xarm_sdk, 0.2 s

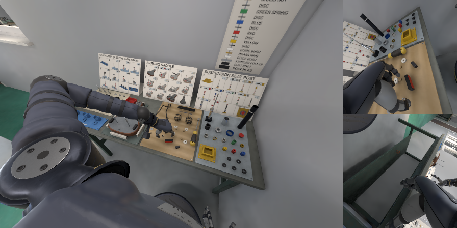R 229 -164 702, 95 -2 -30, -5 98 -22, 96, tips 15 -12 123, 21 106 124, 4 106 125, -13 107 122, -28 104 102. L 398 255 850, 0 3 -100, -62 78 2, 42, tips 15 -8 124, 15 -86 125, 6 -43 75, -10 -41 66, -21 -39 59. Head 32 49. Camera 117 41 1448, 56 35 -75, 52 -85 0
right.set_servo_cartesian([229.2, -163.7, 702.4, -143.9, 68.4, -143.2])
right.set_gripper_position(850)
right.move_thumb(15.0, -12.1, 123.1)
right.move_index(21.1, 105.7, 124.2)
right.move_middle(4.0, 106.3, 125.3)
right.move_ring(-12.5, 106.7, 121.6)
right.move_little(-28.1, 104.4, 102.2)
left.set_servo_cartesian([398.1, 255.3, 850.1, 178.8, 1.3, -141.5])
left.set_gripper_position(369)
left.move_thumb(15.3, -8.0, 123.7)
left.move_index(15.4, -85.8, 125.0)
left.move_middle(6.4, -43.5, 74.5)
left.move_ring(-10.0, -40.6, 66.2)
left.move_little(-21.2, -39.0, 59.5)
head.move(31.6, 48.7)

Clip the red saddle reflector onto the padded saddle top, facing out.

right.set_servo_cartesian([229.4, -163.7, 702.2, -143.9, 68.4, -143.1])
right.move_thumb(14.9, -12.0, 123.1)
right.move_ring(-12.6, 106.7, 121.6)
left.set_servo_cartesian([402.1, 236.3, 840.7, 180.0, -0.1, -146.7])
left.set_gripper_position(368)
left.move_thumb(15.2, -8.1, 123.8)
left.move_index(15.5, -86.0, 125.0)
left.move_middle(6.5, -43.7, 74.1)
left.move_ring(-10.1, -40.7, 65.9)
left.move_little(-21.3, -39.5, 59.1)
